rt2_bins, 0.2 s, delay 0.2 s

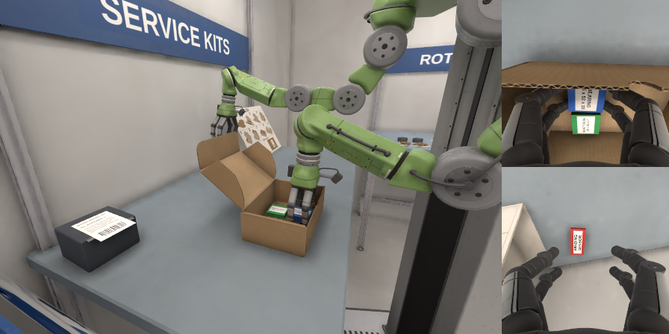R 637 -389 1019, 16 2 -99, 45 89 9, 78, tips 19 -47 147, 18 47 147, -18 47 147, -18 -47 147. L 335 30 880, 5 -2 -100, 34 94 0, 51, tips 19 36 146, 18 -31 146, -18 -32 146, -18 34 146. Base. Camera 417 619 1207, 10 -95 -31, -100 -10 -2

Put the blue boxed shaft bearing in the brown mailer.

0 132 124 110 126 136 123 96 128 128 128 128 128 128 128 128 128 128 128 128 128 128 128 128 128 128 181 128 128 128 128 128 128 128 128 128 128 128 128 128 128 128
